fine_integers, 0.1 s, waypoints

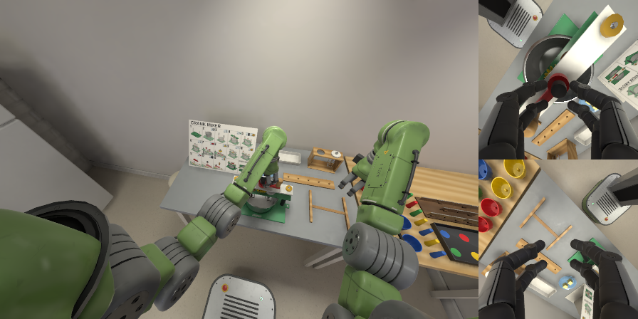R 521 -331 303, 0 1 -100, -70 72 0, 39, tips 18 -28 147, 18 27 147, -18 27 147, -18 -27 147. L 547 -9 211, 0 0 -100, 77 64 0, 34, tips 18 25 147, 18 -25 147, -18 -24 147, -18 24 146. Base. Camera 111 16 831, 64 14 -75, 22 -98 0
52054,-33091,30282,-11773,29092,70,3906,1842,-2770,14687,1842,2736,14680,-1842,2736,14680,-1842,-2735,14682,54693,-865,21107,13391,28417,77,3357,1823,2467,14696,1842,-2490,14690,-1842,-2429,14656,-1842,2393,14609,0,0,0

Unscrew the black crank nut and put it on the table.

52070,-33088,30278,-11774,29093,69,4006,1842,-2790,14690,1842,2848,14679,-1842,2848,14679,-1842,-2847,14680,54039,-998,21022,24254,19969,71,3465,1829,2570,14693,1842,-2483,14686,-1842,-2461,14663,-1842,2353,14615,-42,-27,-1
